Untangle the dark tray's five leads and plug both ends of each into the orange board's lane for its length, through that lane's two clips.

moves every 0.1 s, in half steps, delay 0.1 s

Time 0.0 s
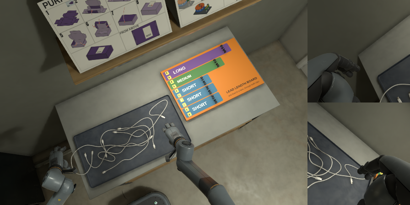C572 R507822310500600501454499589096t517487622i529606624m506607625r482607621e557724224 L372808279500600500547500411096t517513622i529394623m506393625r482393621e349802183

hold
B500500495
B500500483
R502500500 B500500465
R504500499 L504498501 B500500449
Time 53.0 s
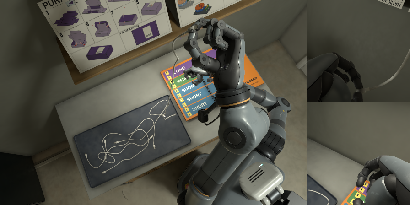C572 R535814387463587467434500575010t517528608i526564609m506544575r487540567e644804345 L512595325425453547447499415000t517465607i525445609m506455564r486457556e522690239

L463496466501494502500
L463494466501494502500
L464494469501496502500
L472496473501496502500
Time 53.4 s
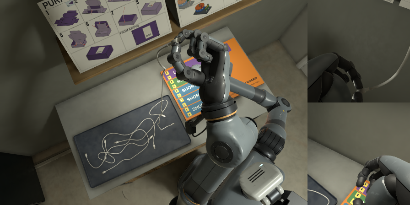C572 R535814387463587467434500575010t517528608i526564609m506544575r487540567e644804345 L504593318424451543451500413000t517465607i525445609m506455564r486457556e516691234

L485498484
hold
hold
hold
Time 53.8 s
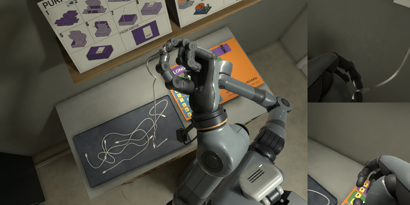C572 R534814387463587467434500575010t517528608i526564609m506544575r487540567e644804345 L500593314424450541453500412000t517465607i525445609m506455564r486457556e513691232

hold
hold
hold
hold
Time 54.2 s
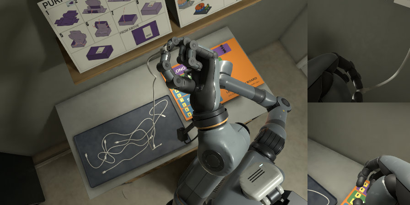C572 R535814387463587467434500575010t517528608i526564609m506544575r487540567e644804345 L500593314424450541453500412000t517465607i525445609m506455564r486457556e513691232

hold
L500500500
hold
hold
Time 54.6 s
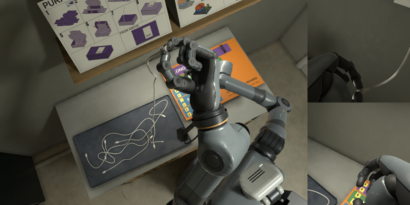C572 R535814387463587467434500575010t517528608i526564609m506544575r487540567e644804345 L500593314424450541453500412000t517465607i525445609m506455564r486457556e513691232

hold
hold
hold
hold
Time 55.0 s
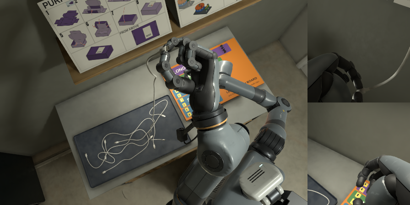C572 R534814387463587467434500575010t517528608i526564609m506544575r487540567e644804345 L500593314424450541453500412000t517465607i525445609m506455564r486457556e513691232

hold
hold
hold
hold
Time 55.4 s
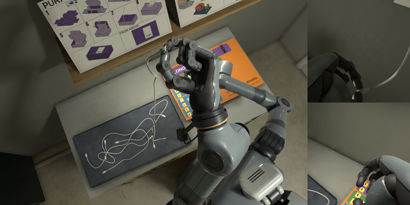C572 R535814387463587467434500575010t517528608i526564609m506544575r487540567e644804345 L500593314424450541453500412000t517465607i525445609m506455564r486457556e513691232

hold
hold
hold
hold
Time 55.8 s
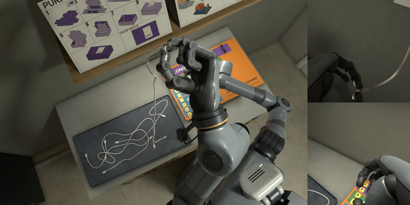C572 R535814387463587467434500575010t517528608i526564609m506544575r487540567e644804345 L500593314424450541453500412000t517465607i525445609m506455564r486457556e513691232

hold
hold
hold
hold
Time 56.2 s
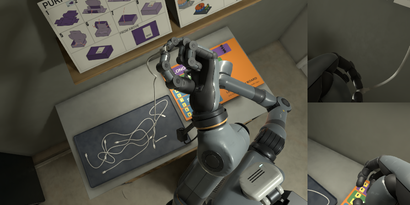C572 R535814387463587467434500575010t517528608i526564609m506544575r487540567e644804345 L500593314424450541453500412000t517465607i525445609m506455564r486457556e513691232

hold
hold
hold
hold
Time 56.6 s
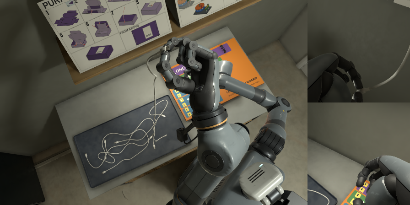C572 R535814387463587467434500575010t517528608i526564609m506544575r487540567e644804345 L500593314424450541453500412000t517465607i525445609m506455564r486457556e513691232

hold
hold
hold
hold
